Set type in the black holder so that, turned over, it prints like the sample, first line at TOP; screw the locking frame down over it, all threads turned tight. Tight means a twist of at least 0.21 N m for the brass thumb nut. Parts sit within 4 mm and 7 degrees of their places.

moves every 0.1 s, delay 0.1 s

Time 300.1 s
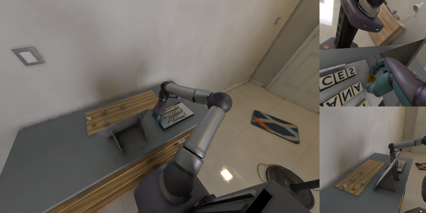C544 R502654375499600500471500404036t515521624i523572625m507573625r490540566l478539560e563581339 E469544

hold
hold
hold
hold
R499500499t500505500i500496500m500496500
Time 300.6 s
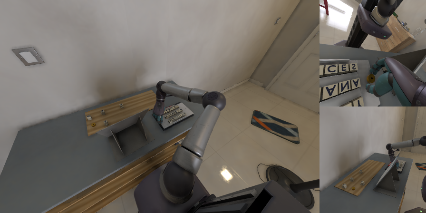C544 R502654375500600499483499402036t515521624i523572625m507573625r490540566l478539560e561582341 E469544

R499501498
Ri500496500m500495500
R500501498t500504500i500496500m500496500
R500500499501501500500t500504500i500496500m500496500
R500500499501502500500t500501500i500496500m500496500
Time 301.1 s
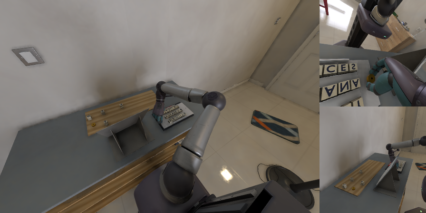C544 R502655374500600500482500402024t515527624i523566625m507566625r490540566l478539560e561582341 E469544

Rt500499500i500496500m500495500
R500500499500504500500t500501500i501500500m499500500
R500500499500508500500t501510498i500498499m499498499r500500499l501500499
R500500499500516500500t502518495i499495498m499495497r500500497l501500497
R500499499500531500500t502521493i498491497m500491496
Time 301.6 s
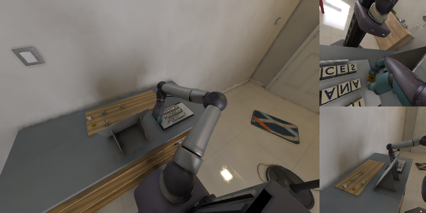C544 R501655375500600500473500404021t515529624i524565625m506564625r490540565l479539559e563582340 E469544

R500499498500545500500m500492497r500500497l501500497
R500499498500556500500t503519494i499491497r500500497l501500497e530485465
R500499498500561500500
R499499499500564501500r500500497l500500498
R499499499500564501500r500500497l500500498
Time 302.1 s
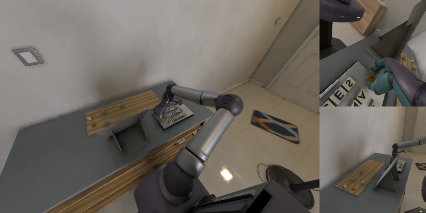C544 R501655375501600500415501448019t514530624i524564625m506564624r490540560l479539554e573575326 E469544

R499499499500565501500
R499499499500564501500
R499499499501564500500t504519494i498491498r500501498l500501499
R499499499501564500500
R499499499501563500500
